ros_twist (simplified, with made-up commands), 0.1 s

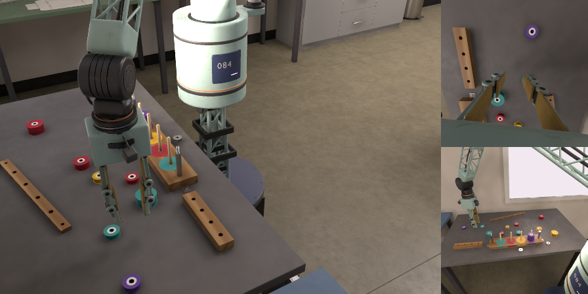R 716 -571 896, -2 1 -100, -12 -99 -1, 54. Base. Camera 1492 -731 1574, -74 38 -56, 46 89 -1

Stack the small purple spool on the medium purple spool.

twist: {linear: {x: 0.225, y: -0.085, z: -0.043}, angular: {x: 0.01, y: 0.01, z: 0.23}}
gripper: {position: 0.054}
cmd_vel: {linear: {x: 0.000, y: 0.000}, angular: {z: 0.00}}
